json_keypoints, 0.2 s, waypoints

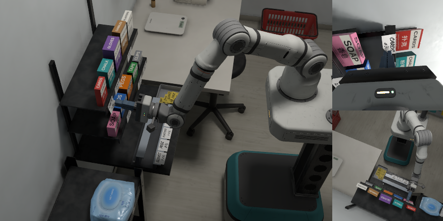R 759 207 301, 99 -10 12, -12 2 99, 0. Camera 487 1201 1446, 6 -65 -76, -100 -9 0
{"arm": {"points": [640.3, 219.6, 285.8, 760.0, 207.3, 290.7, 757.5, 207.7, 310.6]}}

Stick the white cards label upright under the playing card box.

{"arm": {"points": [647.6, 218.9, 301.3, 767.1, 206.7, 292.8, 766.8, 206.8, 312.8]}}
